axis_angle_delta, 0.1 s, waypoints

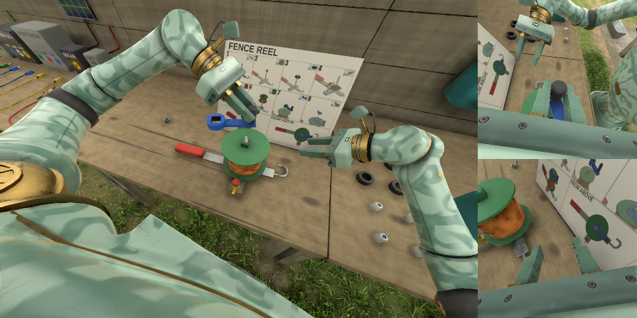R 540 -1 88, 16 80 -58, 98 -20 0, 48. L 445 152 221, -2 -82 -58, -100 3 0, 20. Base. Camera 160 35 455, 53 28 -80, 47 -88 0

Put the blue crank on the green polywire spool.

right position: 0.0 0.0 0.0; rotation: 0.79 -0.01 -0.62 0.5
left position: 0.6 -6.1 -1.4; rotation: -0.01 -0.02 -1.00 12.8; gripper: 0.1
base: 0.0 0.0 0.0
